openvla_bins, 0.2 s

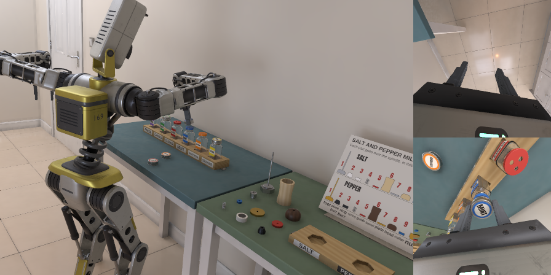R -87 -81 1775, 16 94 31, 2 -32 95, 45. L -840 -206 1891, -10 94 32, -95 1 -31, 63. Base. Camera 644, 10 -94 -32

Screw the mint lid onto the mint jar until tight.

127 130 129 128 127 127 81 128 128 128 128 128 128 147 128 128 128
